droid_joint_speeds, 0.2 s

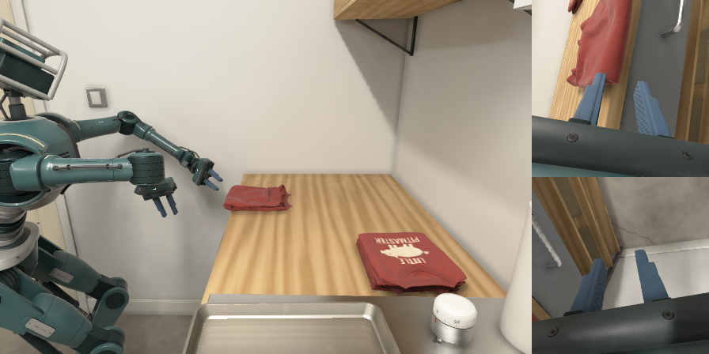R joints 89 16 -100 109 -110 85 32, 413 -9 828, 28 -5 -96, -86 43 -27, 33. L joints 94 38 -129 73 32 33 -17, 624 125 863, 43 -84 -34, -38 17 -91, 33. Torso joints 314. Base. Camera 342 -1176 1329, 34 89 -32, 93 -36 -1

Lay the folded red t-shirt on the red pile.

[0.12, -0.27, -0.17, -0.25, -0.29, 0.24, 0.12, 0.68, -0.02, -0.02, 0.01, -0.02, 0.00, 0.00, 0.00, 0.68, 0.000, 0.000, 0.000, 0.00]
